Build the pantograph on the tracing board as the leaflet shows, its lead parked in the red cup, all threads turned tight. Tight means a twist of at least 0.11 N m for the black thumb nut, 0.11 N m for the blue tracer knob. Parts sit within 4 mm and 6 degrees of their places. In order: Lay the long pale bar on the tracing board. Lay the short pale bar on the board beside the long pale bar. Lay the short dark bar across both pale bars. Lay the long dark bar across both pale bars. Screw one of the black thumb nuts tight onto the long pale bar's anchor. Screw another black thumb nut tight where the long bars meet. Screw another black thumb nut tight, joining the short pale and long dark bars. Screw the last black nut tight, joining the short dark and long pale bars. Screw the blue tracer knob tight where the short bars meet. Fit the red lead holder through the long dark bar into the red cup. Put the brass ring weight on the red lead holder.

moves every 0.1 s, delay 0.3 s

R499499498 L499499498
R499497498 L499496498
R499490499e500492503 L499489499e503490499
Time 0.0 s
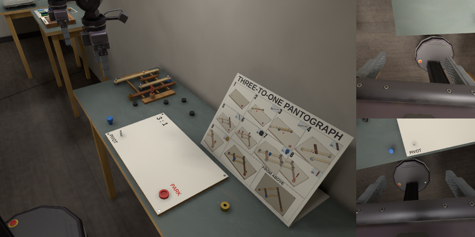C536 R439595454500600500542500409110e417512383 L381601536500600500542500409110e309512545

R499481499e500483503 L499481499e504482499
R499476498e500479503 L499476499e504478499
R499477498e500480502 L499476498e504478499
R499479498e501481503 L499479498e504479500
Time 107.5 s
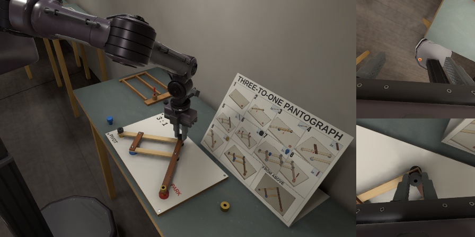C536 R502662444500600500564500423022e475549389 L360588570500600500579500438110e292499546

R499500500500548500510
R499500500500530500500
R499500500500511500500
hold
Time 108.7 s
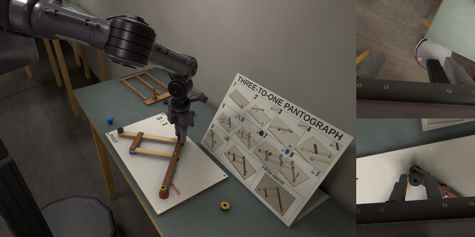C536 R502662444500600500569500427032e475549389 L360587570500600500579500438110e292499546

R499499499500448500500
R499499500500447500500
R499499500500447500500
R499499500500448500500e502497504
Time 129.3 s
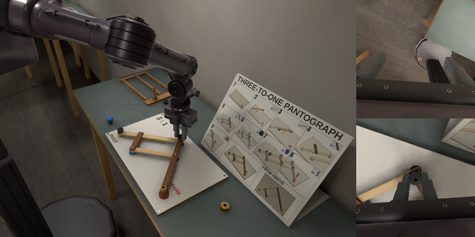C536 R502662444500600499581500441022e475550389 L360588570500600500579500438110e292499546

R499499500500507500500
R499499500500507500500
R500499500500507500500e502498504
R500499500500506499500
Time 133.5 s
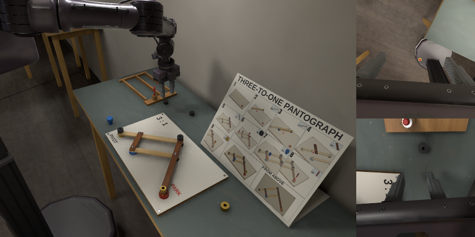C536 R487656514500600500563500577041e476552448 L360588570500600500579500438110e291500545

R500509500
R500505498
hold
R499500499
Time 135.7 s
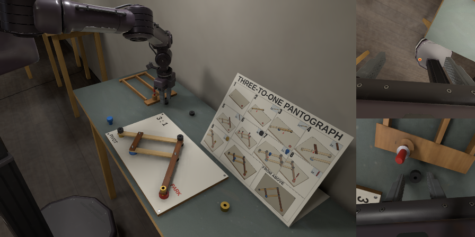C536 R486671519500600500553500585041e469561457 L360588570500600500579500438110e291500545

hold
R499499499500500500460
hold
hold
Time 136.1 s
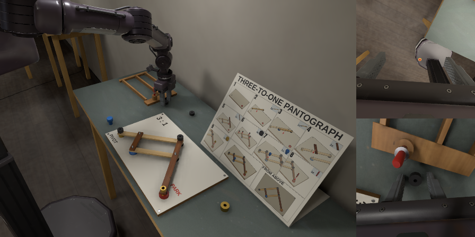C536 R485672519500600500553500585041e468562458 L360588570500600500579500438110e291500545

hold
hold
R500499498
hold
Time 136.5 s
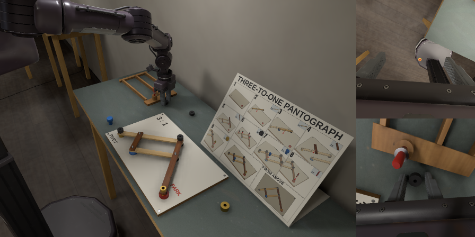C536 R485672519500600500553500585022e468562458 L360588570500600500579500438110e291500545

hold
hold
R499489498500499500500
R500479494500497500500
R502475483500488500500
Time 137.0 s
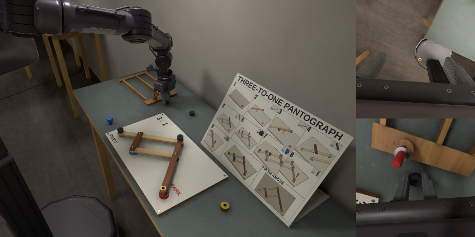C536 R486672519500600500553500585022e468562458 L360588570500600500579500438110e291500545

R503477470500477500500
R505481460500469500500
R505487454500465501500e515477464
R505491453500463501500
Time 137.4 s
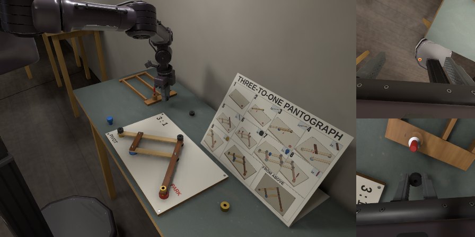C536 R487662510501600500530500595022e475554449 L360588570500600500579500438110e291500545

R505493454500463500500
R506495453500463500500
R505495453500463500500
R505495454500462500500e501500458
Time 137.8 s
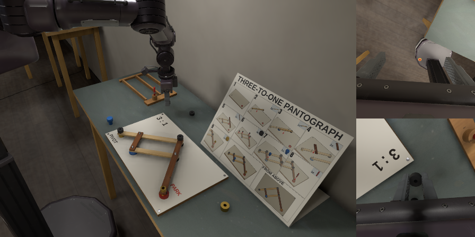C536 R489658492500600500482500598022e481545431 L360588570500600500579500438110e291499546

R505494453499462500500e498503456
R505494453499463500500e495504457
R506495454500463500500
R506495453500462500500
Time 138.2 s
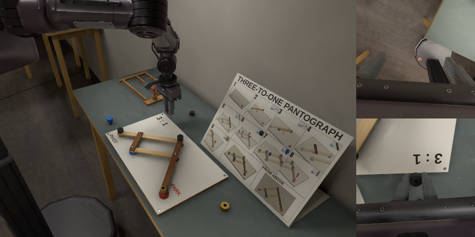C536 R491656472500600500431500573022e482543412 L360588570500600500579500438110e291499546

R505494454500462500500
R504495454500462500500
R505496454500462500500
R505497454500462500500
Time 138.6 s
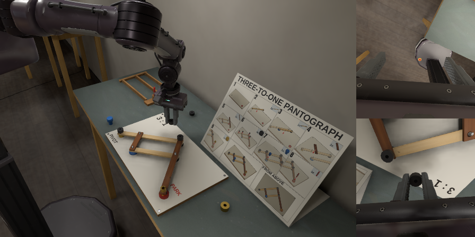C536 R494654452500600500403500525022e477543392 L360587570500600500579500438110e292499546

R504499455499463500500
R504503462499469500500
R503507471500476500500
R501510483500485500500
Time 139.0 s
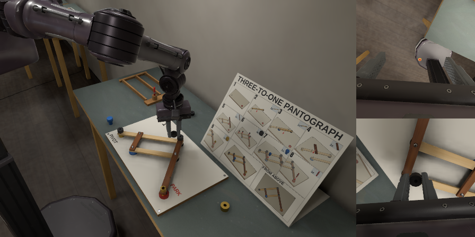C536 R497653432500600500405500469022e468544376 L360587570500600500579500438110e292499546

R500510493
R499508498500498500500
R499504500
R499501500
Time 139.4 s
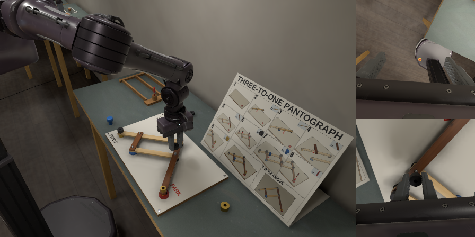C536 R498657423500600500415500447022e465544373 L361587570500600500579500438110e292499546

hold
hold
hold
hold
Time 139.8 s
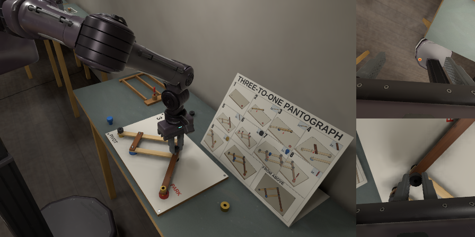C536 R498659423499600500416499446022e466544373 L361588570500600500579500438110e292499546

hold
R498499501
hold
R498499501
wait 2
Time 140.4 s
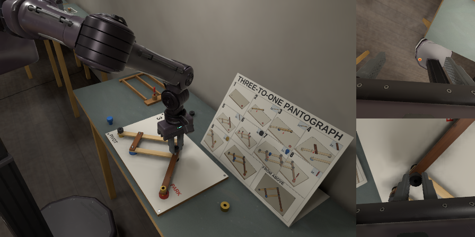C536 R498659424499600500416500446022e466544373 L361588570500600500579500438110e292499546

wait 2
R499499499500500499500
R499500498
R498502499
R498504499
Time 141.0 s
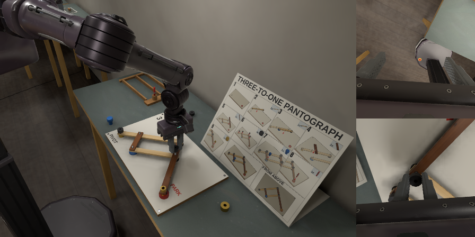C536 R498659424500600500416500446022e466544373 L361588570500600500579500438110e292499546

R499505500
R500504500
R499504500
R498503500
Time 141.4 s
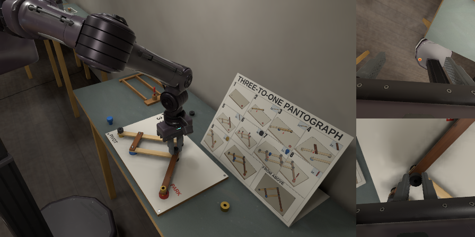C536 R498661423500600500416500446022e467544374 L360587570500600500579500438110e292499546

hold
R498499499
hold
R499499500
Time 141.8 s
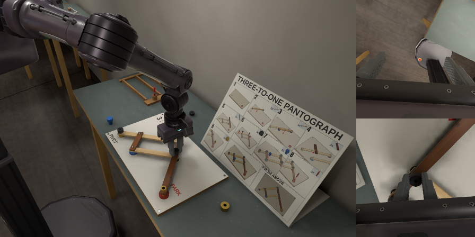C536 R498662423500600500415500447022e467544375 L360587570500600500579500438110e292499546

hold
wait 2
R499499500500522500500
R499500500500544500500
R498500500500551499500
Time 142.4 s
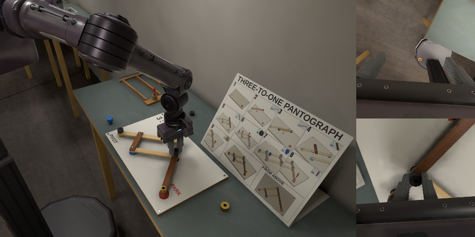C536 R498662423500600500416500446022e467544375 L360588570500600500579500438110e292499546

R499500500500552499500
R499500499500552500500
R499500499500552500500
R499500499500552499500
